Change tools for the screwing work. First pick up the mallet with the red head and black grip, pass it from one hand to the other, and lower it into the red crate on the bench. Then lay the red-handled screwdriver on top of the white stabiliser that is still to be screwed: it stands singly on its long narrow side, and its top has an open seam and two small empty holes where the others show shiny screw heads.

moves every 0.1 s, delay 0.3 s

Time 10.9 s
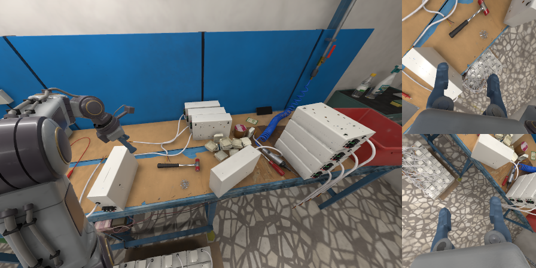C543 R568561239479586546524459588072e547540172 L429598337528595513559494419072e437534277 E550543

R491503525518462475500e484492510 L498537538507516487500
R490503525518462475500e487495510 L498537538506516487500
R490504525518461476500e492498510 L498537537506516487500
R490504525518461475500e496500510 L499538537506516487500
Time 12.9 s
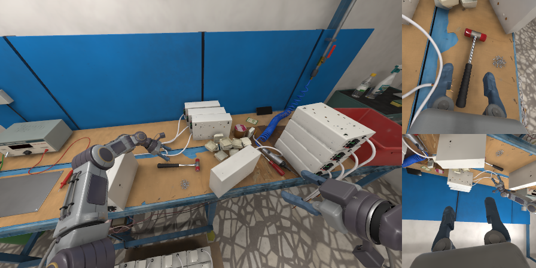C543 R550575286471561574425534443056e533542199 L454655368570571502504499400056e413587310 E550543

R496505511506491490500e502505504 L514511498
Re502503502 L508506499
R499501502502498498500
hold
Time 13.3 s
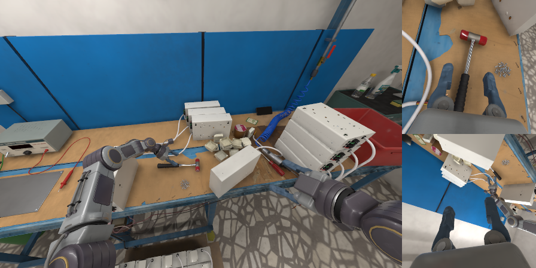C543 R547579294469557576451559436056e533547204 L463663366571570503503500400056e418591312 E550543

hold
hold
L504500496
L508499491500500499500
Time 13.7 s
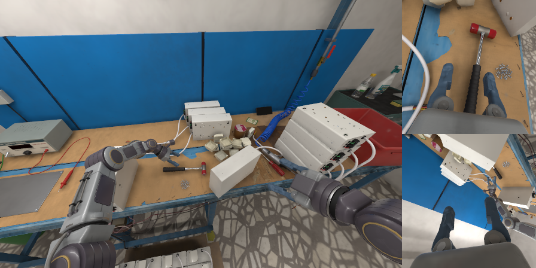C543 R547579294468556576454561436056e533547204 L464664366571570503504500400056e419592312 E550543

L514499485499500498500
L517499481499500497500
L516499482500500497500
L513499484500500497500
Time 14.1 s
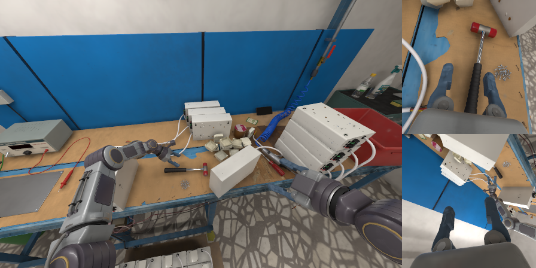C543 R547579294468556576453561436056e533547204 L466664364572570503504500400056e419590312 E550543

L509499490
L505499494
hold
hold
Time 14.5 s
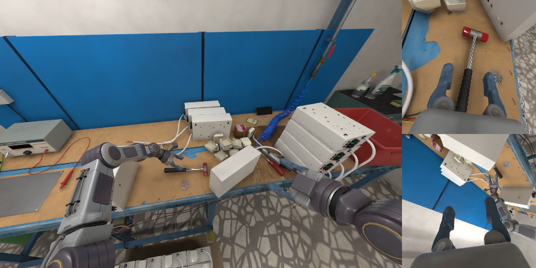C543 R547579294468556576453561436056e533547204 L471663359574567503504500400056e419586312 E550543

hold
L501510499500500501500
L503520499500500502500
L504529499500501503500
L505532499
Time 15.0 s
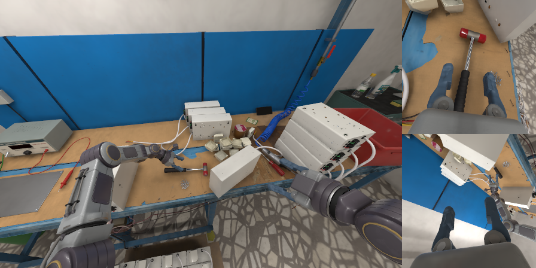C543 R547579294468556576453561436056e533547204 L471663358574567503504500400056e419586312 E550543

L504531499500500502500
L504528499500500501460
L503520499500500501460
L502511500500500500460
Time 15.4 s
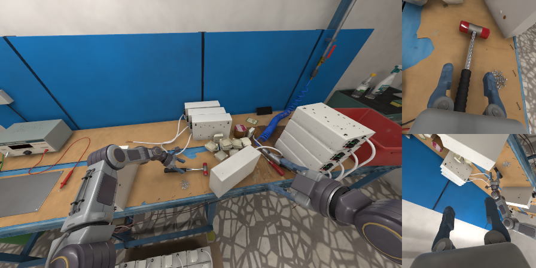C543 R547579294469556576453561436056e533547204 L472672358572569502503500400056e422593313 E550543

hold
L500501501500500500460
L500501500500500500460
L500500500500500500466
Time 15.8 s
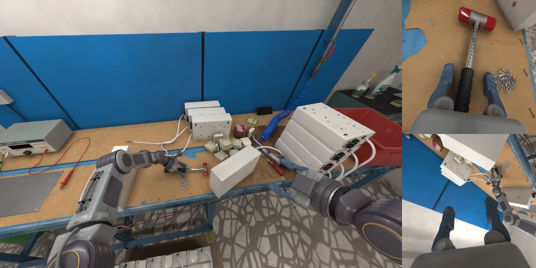C543 R547579294469556576453561436056e533547204 L473678358572569502503500400047e424598313 E550543

hold
R500500500
hold
L500500500
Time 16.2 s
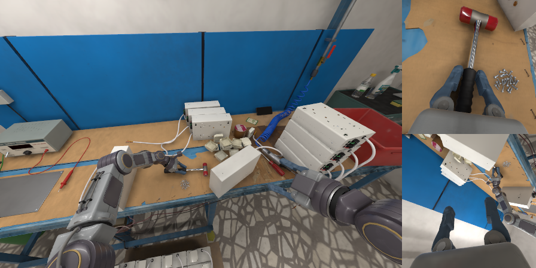C543 R547579294468556576453561436056e533547204 L473678358572569502503500400022e424598313 E550543

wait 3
L500491500
L500480500501500500500
R499500500 L501463500502501500500
R499500501500499499500 L501451500504504501500
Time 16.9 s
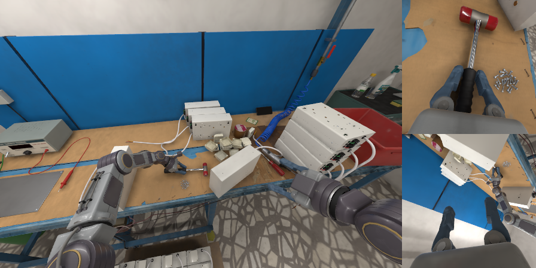C543 R547579294468556576453561436056e533547204 L473678358572570502503499400022e424597313 E550543

R498500501 L502444500511513503500
R498500501 L503442500518523506500
R498499501 L504444501524531508500
R498499501501499500500 L504446501527535510500
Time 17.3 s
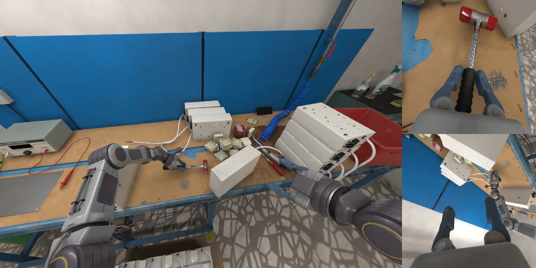C543 R547579294468556576454561436056e533547204 L474665358570571502499504400022e422585313 E550543

R498499501 L504448501529536510500e529455488
R498500500 L504449501530537511500e531457486
R498500500500499500500 L505449501530537511500
R498500500500499499500 L506449502530538511500
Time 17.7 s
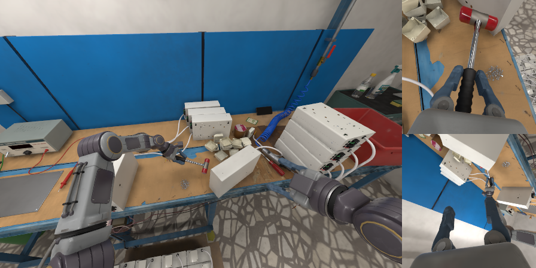C543 R546579294468556576455562436056e533547204 L475648358563578499463528411022e428569310 E550543

R498500501 L506449502529538511500
R498500501 L506450502529538511500
R498500501501499500500 L506450502529538511500
R498500500 L506449502530537510500
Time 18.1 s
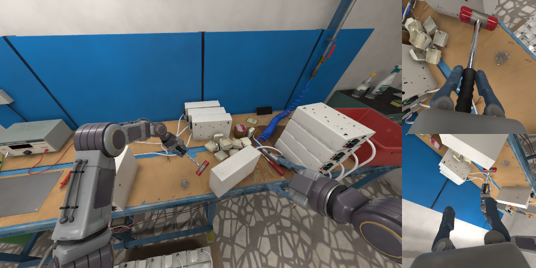C543 R545579294467556576456562435056e533547204 L476633358552585502429545447022e438557304 E550543

R498500500 L506449502530537510500
R498500500500499500500 L506450501530537510500
R498500501 L509453499529537510500
R498500501500499499500 L513456496529537510500
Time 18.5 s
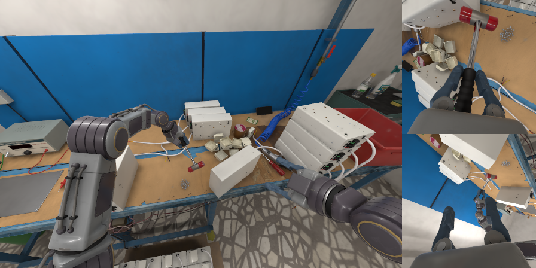C543 R545579295467555576456563435056e532547205 L477617359544589511411545495022e446548296 E550543

R498499501 L519461491530538508500
R498499500 L524465486530538506500
R498499500500499500500 L531472479529538504500
R498500500 L537477474528538502500
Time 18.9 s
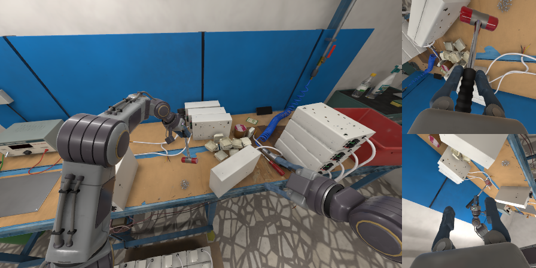C543 R544579295466556576457563435056e532547205 L481603358541588524415528545022e453542287 E550543

R498500501501498500500 L544483467528539501500
R498500501 L549489463528540499500
R498500501 L554494458527540498500e527500470
R498500500 L557497454527541497500
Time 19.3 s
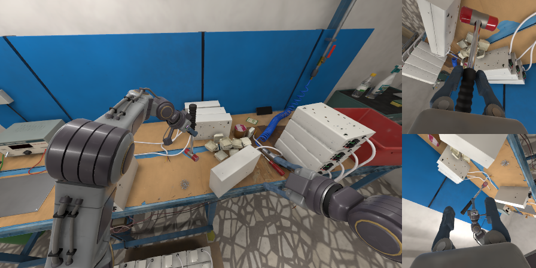C543 R543579295466556576458563435056e532547205 L492595351550580532441504581022e460538276 E550543

R498500500500499500500 L559499451526541496500
R498500500 L560500450526541496500
R498499501 L561501450526541495500e513503484
R498499501501499499500 L560501450526540496500e510503488
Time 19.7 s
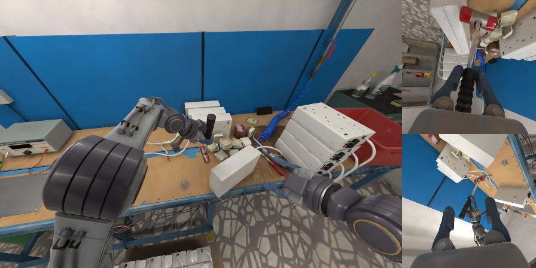C543 R543579295465555576459563435056e532547205 L509593337566569530481477596022e469538267 E550543

L556501453524538496500e504501494
R498500500 L549500457522534496500e504502497
R499500500 L539500466518527497500e500501501
R499500500500499500500 L529499475513520497500e498499503
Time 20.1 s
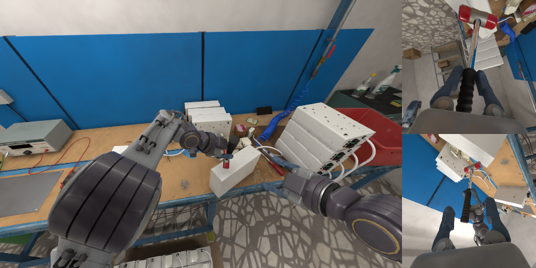C543 R542579295464555576460564434056e532547205 L528594321579560516520450585022e473539262 E550543

L518499485508512498500e497499504
L509499493504507499500
L504499497
L501499499
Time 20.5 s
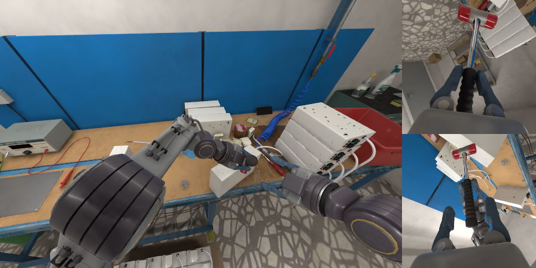C543 R542579295464555575461564434056e532547205 L539594312583555505538437567022e473539263 E550543

hold
hold
R496505508
R493510515501500501500e503507506
R488517524e505512510
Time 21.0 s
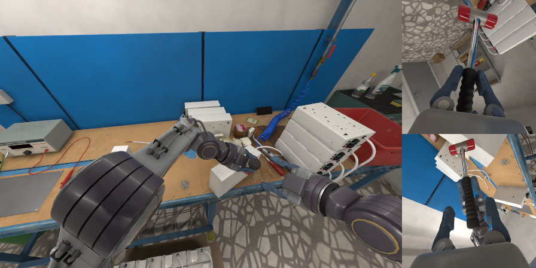C543 R542579295464555575461564434056e532547205 L540594311583555503540436565022e473539263 E550543

R487520527501499502500e507516512
R487520527e506518514
R488517524501500501460e505516514
R492512517501500501460
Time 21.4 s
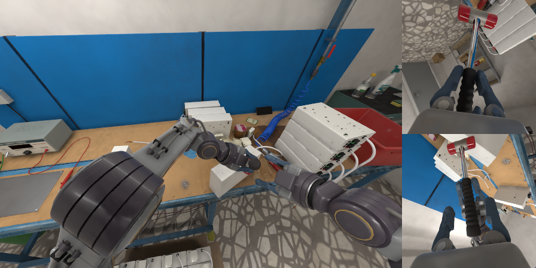C543 R539583301463554575460564434056e533551208 L540594311583555503540436566022e473539263 E550543

R495507510501500501460
R498503504501500500460
R500501502500500500460
R500501501500500500467
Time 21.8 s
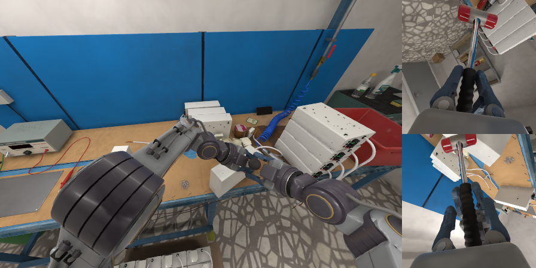C543 R536587307462553575460564434042e535555211 L540594311583555503540436566022e473539263 E550543

R500501500
hold
hold
L500499501500500500534
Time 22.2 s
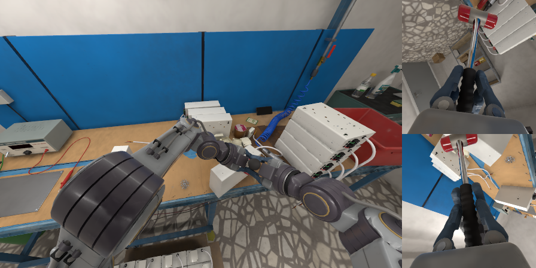C543 R535588308461553576460564435024e535556212 L540594311583555503540436566022e473539263 E550543

hold
hold
hold
hold
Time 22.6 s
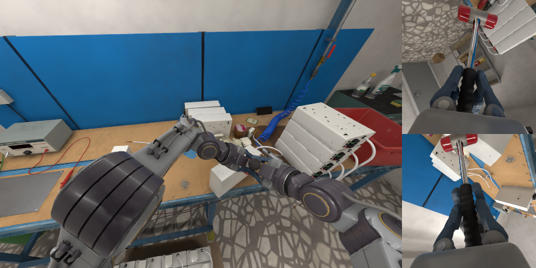C543 R535588308461553575460564434024e535556212 L540594311583555503540436565027e473539263 E550543

hold
hold
hold
L499500500
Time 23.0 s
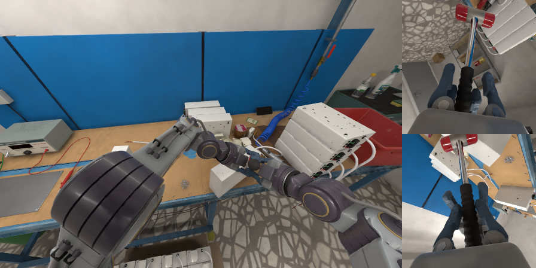C543 R535588307461553575460564434024e535556212 L540594311583555503540436565056e473539263 E550543

L494496499
R501498500501501499500 L486490500
R504493498501501498500 L476482501501499500500
R508486496502502496500 L471476503502499500500
R517472490503504491500 L477476508504497500500
R525458485505507487500 L489479513506497500500
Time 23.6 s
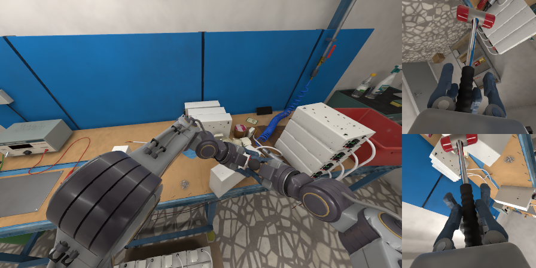C543 R536588307462553576460564435024e535555211 L538592311583555503540436565056e471538262 E550543

R532447481506509484500 L499483517507496501500
R534443479506509483500 L504485519507495501500
R533445480505509483500 L505486518507495501500
R530449482505508484500 L505487517506495501500
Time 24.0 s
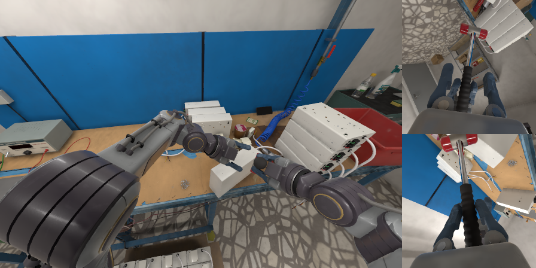C543 R541579304471554579463570438024e532548207 L531585314583555508538433564056e467535260 E550543

R524459485504506487500 L505490513505496500500
R519468489504505490500 L504492510504497500500
R511481493 L502495506
hold
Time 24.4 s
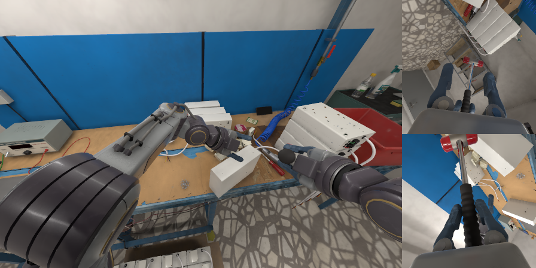C543 R551562298488554584471578445024e529542201 L533581319582555516536429561056e468536259 E550543

L500499502501500500500
R501498500501500499500
hold
hold
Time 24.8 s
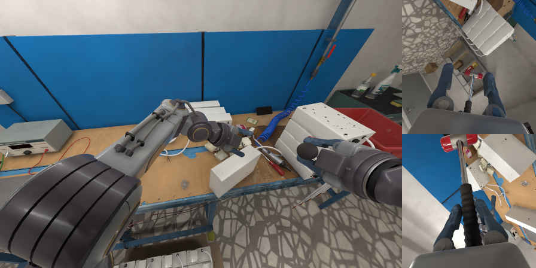C543 R555556296494552585474581448024e528541199 L533579321581555519535427559056e468536259 E550543

B501499501
R500499501501500499500 B502496502
B503493504
B505489506
B507485509
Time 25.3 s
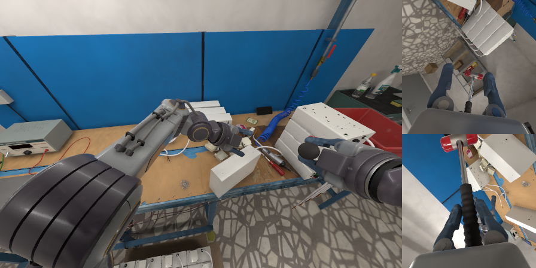C543 R555556296494552585474582448024e529541199 L533579321582555519535427559056e468536259 E550543

B509481512
B510478514
B512474516
B514470518
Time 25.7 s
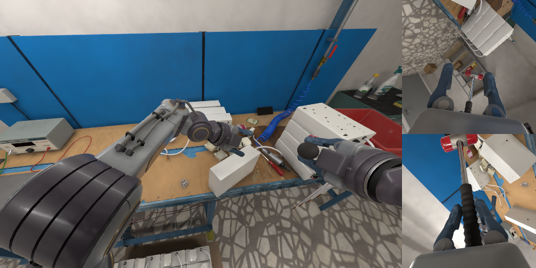C543 R555556296495552585474582449024e529541199 L533579321582555519535427559056e469536259 E550543

B516467520
B518464522
B519460524
B521457526
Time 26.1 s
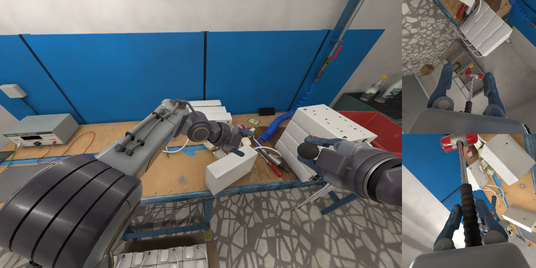C543 R555556296495552585474582449024e530541199 L533579321582554519535427559056e469536259 E550543

B522454528
B524451530
B525448532
B527446534
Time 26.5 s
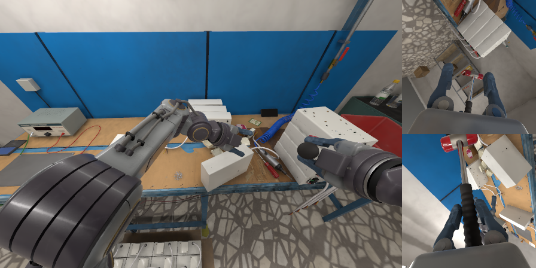C543 R555556296495552585474582449024e531541199 L533579321582555519535427559056e470536258 E550543

B528443535
B529441536
B530439537
B531437539
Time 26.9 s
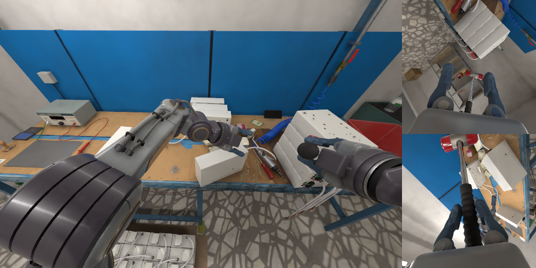C543 R555556296495552585474582449024e531541199 L533579321582554519535427559056e470536258 E550543

B533435540
B534433541
L501500500 B534432542
B534431543
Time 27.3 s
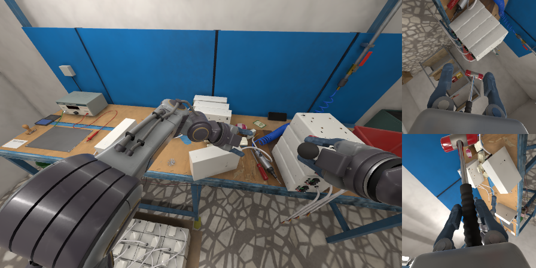C543 R555556296495552585474582449024e532541199 L533579321582554519535427559056e471536258 E550543

B535430543
B536429544
B536429544
B536428545
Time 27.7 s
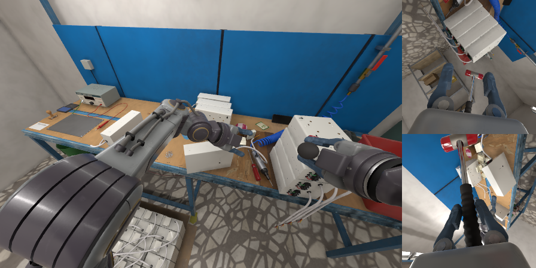C543 R555556296495552585474582449024e532541199 L533580321582554519535427559056e471536258 E550543

R500499500 B537428545
B537427545
B537428544
B536428544
